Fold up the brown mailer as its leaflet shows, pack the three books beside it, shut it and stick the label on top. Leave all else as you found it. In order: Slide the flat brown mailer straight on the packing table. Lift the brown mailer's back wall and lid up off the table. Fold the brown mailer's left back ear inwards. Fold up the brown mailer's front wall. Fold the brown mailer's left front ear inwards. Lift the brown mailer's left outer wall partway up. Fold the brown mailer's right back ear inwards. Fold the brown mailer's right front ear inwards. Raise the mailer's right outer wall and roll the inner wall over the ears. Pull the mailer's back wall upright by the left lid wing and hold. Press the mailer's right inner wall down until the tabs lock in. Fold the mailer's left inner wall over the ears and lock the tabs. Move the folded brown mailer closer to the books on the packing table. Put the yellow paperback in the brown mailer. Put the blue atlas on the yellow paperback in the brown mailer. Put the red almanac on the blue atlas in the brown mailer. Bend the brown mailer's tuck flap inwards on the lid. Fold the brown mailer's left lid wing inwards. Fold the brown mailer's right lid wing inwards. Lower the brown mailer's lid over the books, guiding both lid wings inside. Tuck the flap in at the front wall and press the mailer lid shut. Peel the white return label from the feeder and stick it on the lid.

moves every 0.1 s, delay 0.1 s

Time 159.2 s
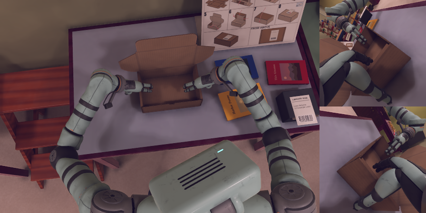C572 R530758352490598514401492486080t513490603i518589604m503589606e595741295 L470757349507598517401509489080t512510603i517412605m504410605e412730278

R505471500499504500500 L499470497499498500500
R511478501498507500500 L496477494498494500500
R518485503497511500500 L493484491498490500500
R523491504497515500500 L491489488497486499500
R526495505496518499500 L489493486496484499500e488497484
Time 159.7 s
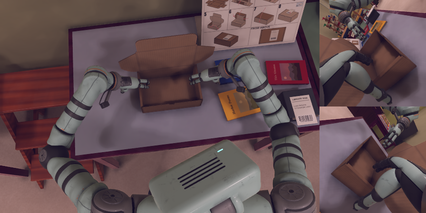C572 R536744354492599512400492500080t513490603i518589604m503589606e600735299 L468743346505599515403508477080t512510603i517412605m504410605e406723278

R527496505496518499500 L488495485496483500500e488497483
R527496505496518499500 L487495486496483500500
R527496506496518499500e513499495 L488496486496483500500
R526497506496518499500 L488495485496483500500
R524498506497518500500 L488495485496483500500
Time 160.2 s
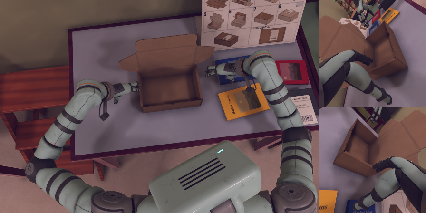C572 R551743357497600506407495535080t513490603i518589604m503589606e610734295 L461741338502600509416506446080t512510603i517412605m504410605e398719268

R523498507497518500500 L488495486496483499500
R521500508497517499500 L487495485496483499500
R519502510498518499500 L488495486496484500500
R517504511499518500500 L493497492497490500500
R515506512499518500500e498504498 L498498497
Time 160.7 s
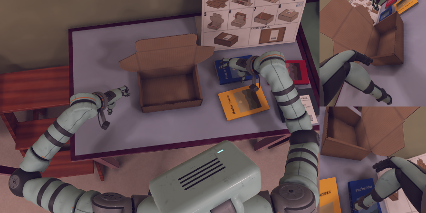C572 R563744362499600501424498565080t513490603i518589604m503589606e616733293 L454739331501600502437502422080t512510603i517412605m504410605e392711258

R512507513499518500500e494505499
R510508513500518499500
R509509513501518499500
R509509513501519500500
R509509514500519500500
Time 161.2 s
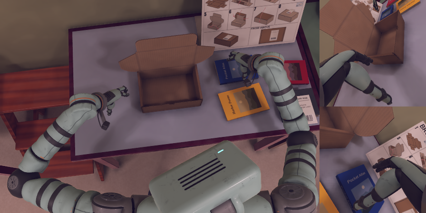C572 R569749370499600501452499588080t513490603i518589604m503589606e614735292 L454739330501600501438502422080t512510603i517412605m504410605e391710258

R509509514500518500500
R508509514501518500500
R508508512501517499500
R505504507501510499500
R502500502501503500500
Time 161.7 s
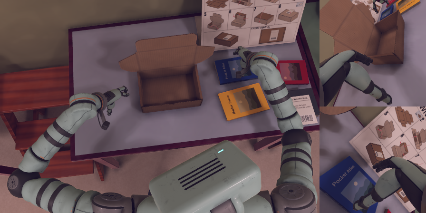C572 R573754377500600501481499598080t513490603i518589604m503589606e610736293 L454739330501600501438502422080t512510603i517412605m504410605e391710258

hold
R501498498500500500500
hold
R500499499
hold
Rt500498500i500503499m500501499
Rt500492497i500509495m500506497
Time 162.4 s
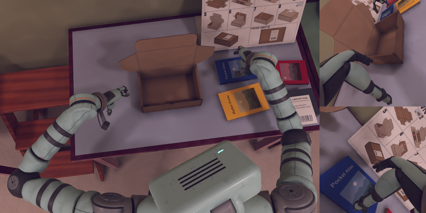C572 R574755378500600501484499599080t513490603i518589604m503589606e610737293 L454739330501600501438502422080t512510603i517412605m504410605e391710258

Rt500486492i499513492m500513492
Rt498484489i500517488m500515490
Rt498487490m500515489
Rt500492493i500511491m500511492
Rt501496496i500505495
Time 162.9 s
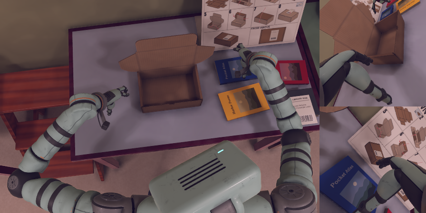C572 R574755378500600501484499599080t512473593i518605595m503605596e610737293 L454739330501600501438502422080t512510603i517412605m504410605e391710258

hold
R501499499
R501512500
R501528501
R501529500
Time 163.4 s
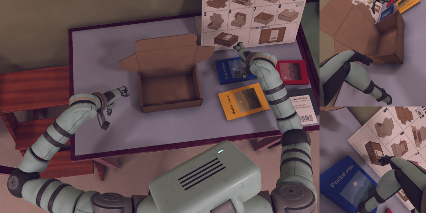C572 R574757378500600501484499599080t513469589i518610590m503611591e610737292 L454739330501600501438502422080t512510603i517412605m504410605e391710258

R501522500
R500516499
R500513499
R500507499
R501502499
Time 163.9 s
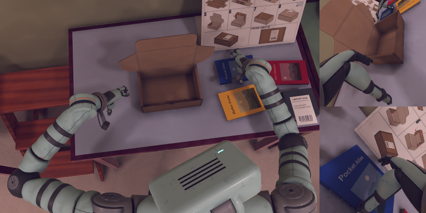C572 R574770379500600501484499599080t513469589i518610590m503611591e608741289 L454739330501600501438502422080t512510603i517412605m504410605e391710258

hold
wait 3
R500498499
R500497499
hold
hold
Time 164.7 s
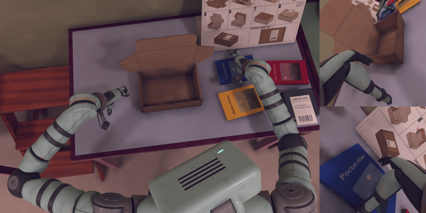C572 R574771379500600501484499599080t513469589i518610590m503611591e608741289 L454739330501600501438502422080t512510603i517412605m504410605e391710258

hold
Rt500504503i500494504m500495504
Rt500509507i500489508m500489508
Rt500511508i500487509m500487509
Ri500489508m500487508
Rt500499500i500499501m500501499
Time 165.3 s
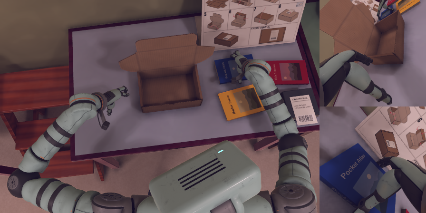C572 R574771379500600501484499599080t513475594i518601597m503602598e608741289 L454739330501600501438502422080t512510603i517412605m504410605e391710258

Rt500499498m500502497
Rt500499499m500503497
Rt500505503i500496502m500496502
Ri500495502
hold
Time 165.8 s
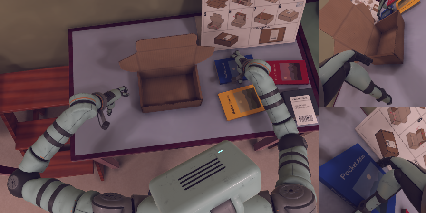C572 R574771379500600501484499599080t513475594i518600598m503601598e608741289 L454739330501600501438502422080t512510603i517412605m504410605e391710258

Ri500495502
R500498499t500505502i500494502m500497501
R500495499t500506503i500494503
R501486498t500506503i500492504m500495502
R501468494
R501454491t500507503i499492503m500495502
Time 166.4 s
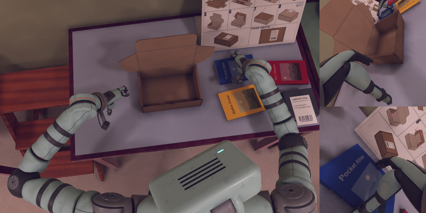C572 R574768378500600501484499599080t513479597i518597599m503597600e609741290 L454739331501600501438502422080t512510603i517412605m504410605e391710258

R502450490t500508503i500495502m500496502
R502452487500501500500t500495498i500505498m500502500
R502468489t500500501i500503500m500500502
Rm500501501
Rt500502501
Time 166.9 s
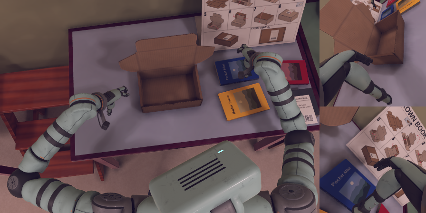C572 R574746373500600502485498599080t513483600i518593601m503594602e612735293 L454739330501600501438502422080t512510603i517412605m504410605e391710258

hold
Rt500501500
R502499496501497500500t500505503i500495503m500495502 L510499501501501500500t500492501i500505500m500505500
R506502492503490500500t500511504i500490503m500489502 L531500507503502500500
R510506489504484500500t500511503i500489502m500488501 L547500512504502501500i500504500m500505500
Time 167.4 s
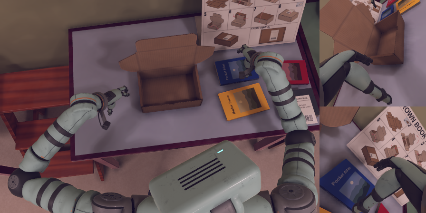C572 R575745373500600502483498598080t513486601i518592603m503593604e613735292 L455739331501600502437502422080t512509604i517414605m504411605e392711259

R511507488504483500500t500502501i500500501m500500501 L552500514505503501500i500499499m500505500e528522541
R511506488504483500500t500512503i500495502m500498501 L552500514506503500500t500499500m500505500e533523539
R510506487503483500500t500496499i500498500m500497500 L551500513506503500500e535519537
R509506487503483500500t500502500m500496499 L551500512505503500500t500494501m500501500e538516535
R509506488504483499500t500500499m500501499 L551500513505503500500t500500501i501493498e540515532
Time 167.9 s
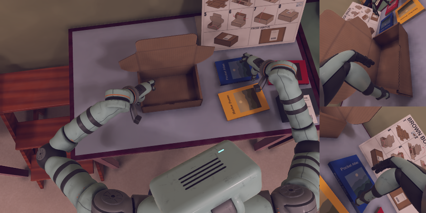C572 R580750367499600509453491588072t513498606i517581606m503583606e621738283 L482740339500599511433508426069t512502604i517421607m504419605e407721280

R510506488504483499500t500515501i500493501m500496500 L551501513506503501500t500501500i501497498e542513529
R510507487504482500500t499500500i500501500m500499500 L551501513506503501500i501497498e543511526
R510506488504482500500t500504500i500497500m500497500 L550501513505503500500i500499499e544509522
R509506488503483500500t500495499i500504499m500501500 L550501513505503500500i500497499
R509506488503483500500t500497499 L550500510505503500500i500497498
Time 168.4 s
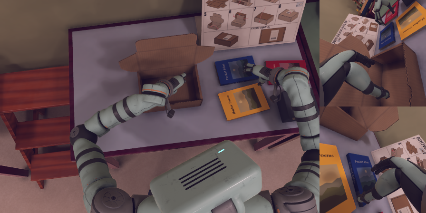C572 R585754361495599516426486566066t513501605i517578606m503580605e627740275 L511741347499598520429513431069t512502605i518421607m504419605e430727296

R509506488504483499500 L549500504504503499500t500498500i500494498m500501500
R510506488504483499500i500501500 L549500497503502499500t501489501i500499500m500504500
R509505488504483499500 L549500490t501480501i500505501m500507500
R509506488503483500500 L548499486501500500500t501479500i500509501m500507500
R509506488503482500500 L547500483t500509499i500496498m500497500
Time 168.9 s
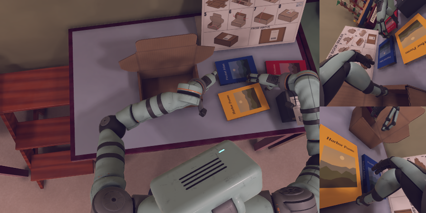C572 R591758355490597521409482538070t512498604i518581605m503581605e630740271 L539742349500597525426517435059t513493605i518421607m504423605e454727303

R507504490503486499500 L542506484i500494497e532493503
R503501495502493499500 L531517487i500493498e520494502
L518529492i500498499
R498498499 L507541496
L500539498
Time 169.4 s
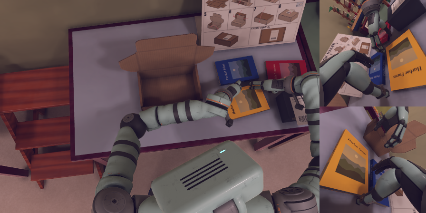C572 R594760351486596523403482518070t512498604i517581605m503581605e631739270 L559748342500597526426517435068t513501605i518419605m504420605e470727304

L498520498
hold
L499498499
hold
hold
hold
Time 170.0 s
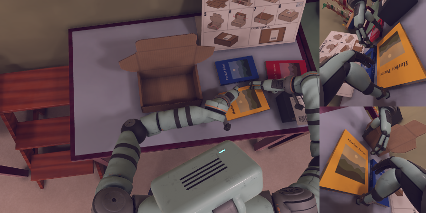C572 R594760351486596523403482518070t512498604i517581605m503581605e631739270 L560760342500597526426517435070t513502604i518419605m504420605e470731301

R498499499 L498498500
L497498499
L498498499
hold
R499498499
R499499499 L499499499
R499506499 L500506499
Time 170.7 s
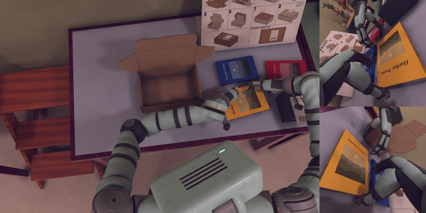C572 R593761351486596522403482518070t512498604i517581605m503581605e631739270 L559760342500597526426517435070t513502604i518419605m504420605e469731301

R499514499e491509500 L500514499
R498515499 L501516500
R497512498 L502512500
R495506498 L503506500
R493501498 L505501500
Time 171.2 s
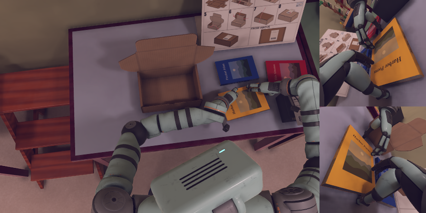C572 R593767351486596522403482518070t512498604i517581605m503581605e628743269 L560767342500597526426517435070t513502604i518419605m504420605e470733299

R492499497 L506499501
R493498497 L506498501
R495498498
Rt502503501 L501498499
Lt501497501
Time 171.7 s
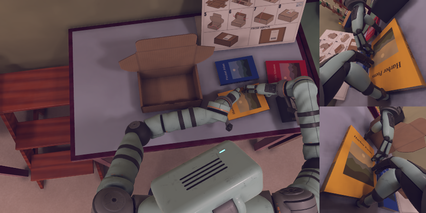C572 R590768350486596523403482518073t511495604i517581605m503581605e627744268 L563768343500597526426517435072t512505604i518419605m504420605e473733299

Rt503505501 Lt501496501
Rt503506501 Lt502495501
Rt503506501 L500497499t502494501
R498493499t503506501 L500492499t502493501
R498485499t503507501 L500486499t503492501
R499477499 L500477499e500490507
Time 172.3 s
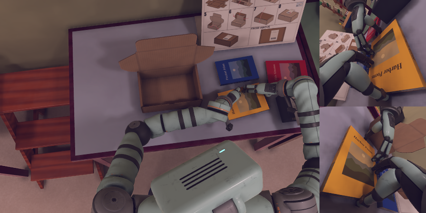C572 R590767350486596522403482518073t512495604i517581605m503581605e627743268 L563766343500597526426517435073t511505604i518419605m504420605e473733299

R498470499t504508501 L500469499t503492501e501487508
R498462499 L499462499t503492502e502485508
R497456498t504509502 L498457499t504491502e502483509
R490460499500501500500 L492460500e497485509
R482469500 L485468501500501500500t504490501
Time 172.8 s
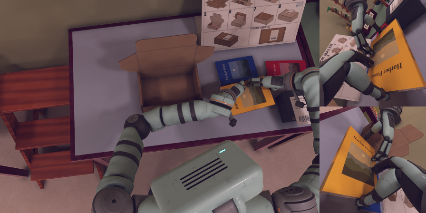C572 R590749350487596523403482518072t512496604i517581605m503581605e633736272 L562748343500597526426517435072t512504604i518419605m504420605e473726303

R471479500500502501500t504510501 L473479502
R461488501500502501500 L463489503500502499500t504490501
R455494501500502500500t504511501e482507517 L458494504500502499500t505490501
R454496501500503500500e478509517 L456497505500502500500
R453497501500503501500e477508517 L455498504500502500500
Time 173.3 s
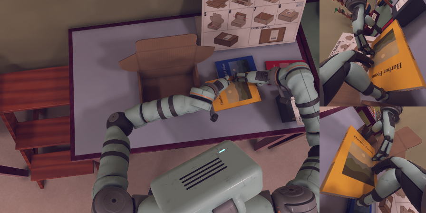C572 R574742351488597523404483521072t512496604i517581605m503581605e629734279 L547741345502597526424518438071t512504604i518419605m504420605e458725305

R453497501500503501500t504511502e476506518 L455498504500502500500t505489502
R453497501500503501500e474506518 L455498504500502500500
R452497501t505512502e472505518 L455497504500502500500
R452497501500502501500e471504518 L455498504500502500500t505488501
R453497501500503500500t505512501e470504517 L456498504499502500500
